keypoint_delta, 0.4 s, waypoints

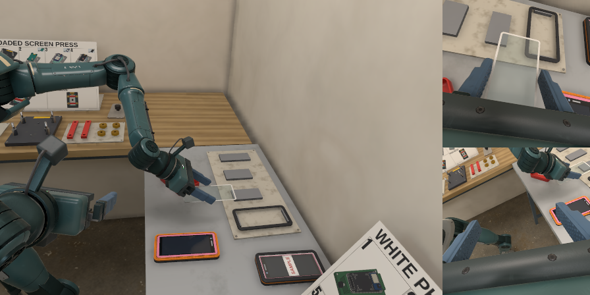R -210 342 398, -2 48 88, 100 8 -2, 110. L 8 552 694, 79 60 15, 18 0 -98, 68. Camera 625, 4 51 86, 100 -8 0

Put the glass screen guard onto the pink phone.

R500500500 L467511403497499498504499490
